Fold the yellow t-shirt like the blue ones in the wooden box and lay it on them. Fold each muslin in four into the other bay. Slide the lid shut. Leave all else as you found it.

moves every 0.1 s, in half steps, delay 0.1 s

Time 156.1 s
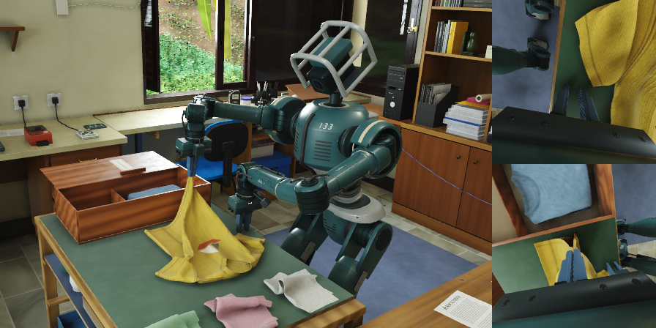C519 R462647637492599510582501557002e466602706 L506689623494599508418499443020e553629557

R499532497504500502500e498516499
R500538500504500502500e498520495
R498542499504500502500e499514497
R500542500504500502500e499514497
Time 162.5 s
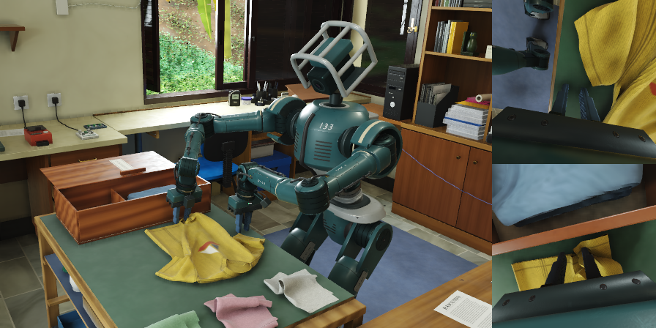C519 R453686633486597521582499558030e466617695 L507689624494599508418499443029e553629557

R505430494 L510458503504498497503
R505424494498500499500 L505438494
R507424495499500497500 L508432488
R511426496497500496500 L515430483
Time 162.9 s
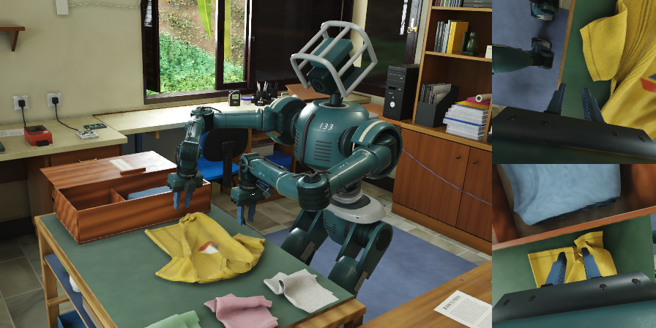C519 R455670632486597519581500558030e465610696 L509678623495599509419501442032e553624555

R513428497496500498503e501462503 L521430472502500501503
R513432500496502498500 L528430463
R517436502 L535430453502500501500
R520440505497500496500 L540430446504500502500
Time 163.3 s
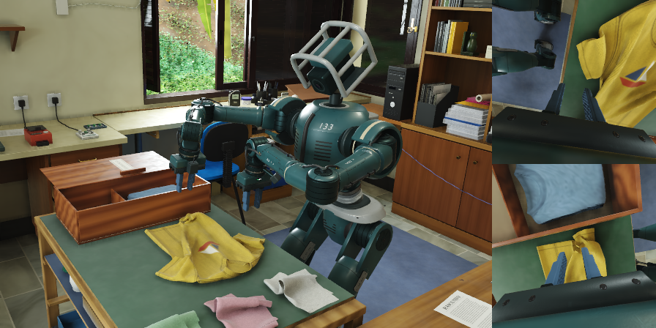C519 R457656632487598517582501557030e465604697 L514664617494599510419501442035e557618550

R521446506497500496505 L544432439505500503500
R521454506497500496500e504468511 L548438437504500502500e573470449
R519462507e505462512 L545446438504502502500e573472458
R516472508498500499500e504474509 L537458449
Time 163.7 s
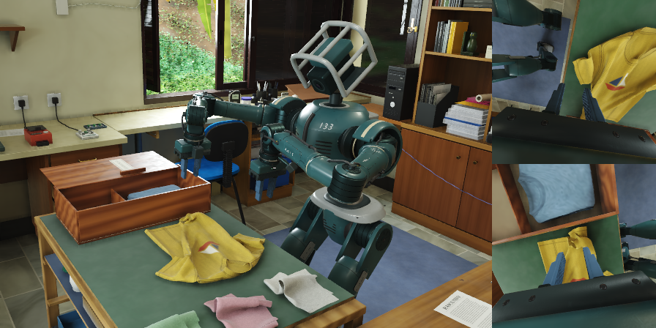C519 R462644633489598515582500558035e466597700 L524648602491599514418501442035e575610537

R512484506498500499500e503488508 L528470463502500501500
R505492503 L514484480
hold
hold
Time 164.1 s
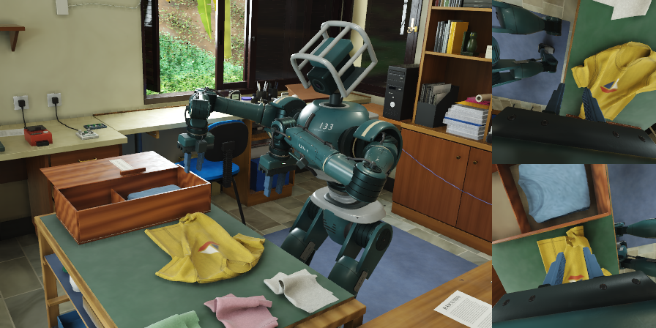C519 R464641634489598514582500558035e467595701 L528644597491598515418501442035e582609534

hold
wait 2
L498502499
hold
L500502500
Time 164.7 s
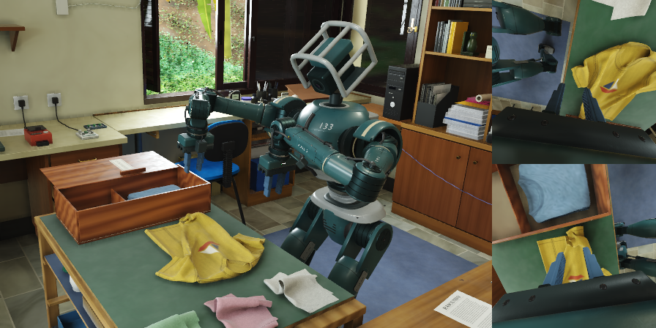C519 R464641634490598514582500558035e467595701 L528644597491599514418501442035e581609534

R503500499
hold
R500500500
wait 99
L499500497500494500500
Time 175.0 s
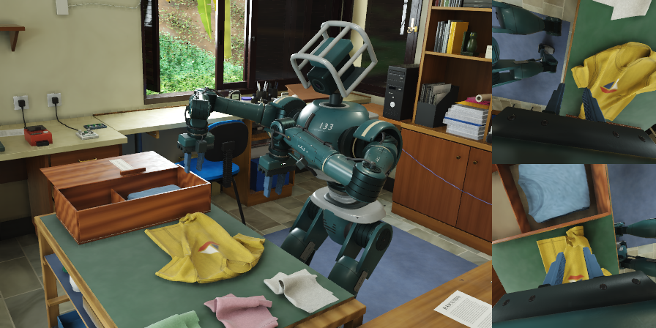C519 R464641634490598514582500558035e467595701 L528645597491599514418501442035e581609534

L496500494500486500503
L496502491500478500500
L494502490500472500500
L493504487500466500500
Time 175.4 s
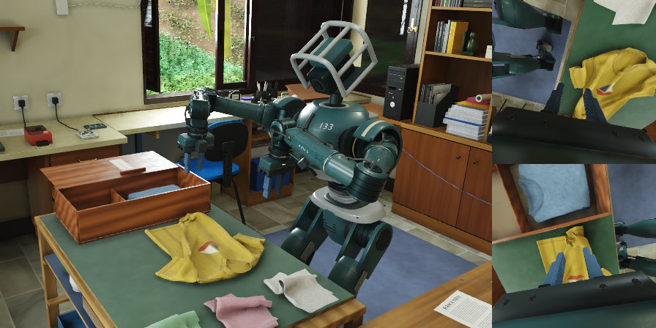C519 R464641634490598514582500558035e467595701 L527645595489599513428501431038e582609534

L492504485500462500500
L492506485500462500500
L491508487500462500503
L491510487500462500500
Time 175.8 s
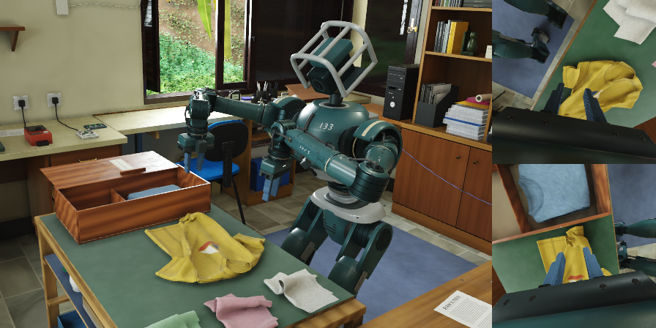C519 R464641634490598514582500558035e467595701 L525646592486599509450501413038e583609533

L491512487498462499500
L491512487498464499500
L491514487500464500500
L493514487500462500500
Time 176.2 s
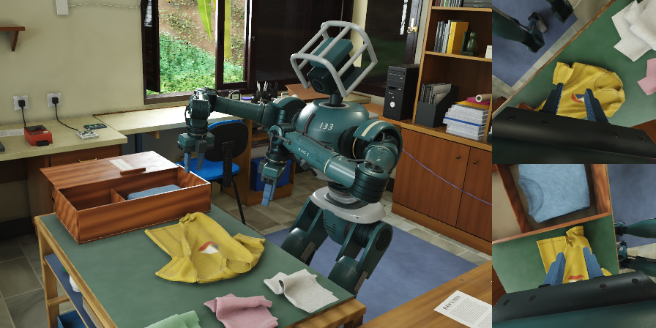C519 R464641634490598514582500558035e467595701 L523648589484599505473501404041e583609533

L493516487500462500500
L492518489498462499503
L492518489498462499500e493498501
L492518489500464500500
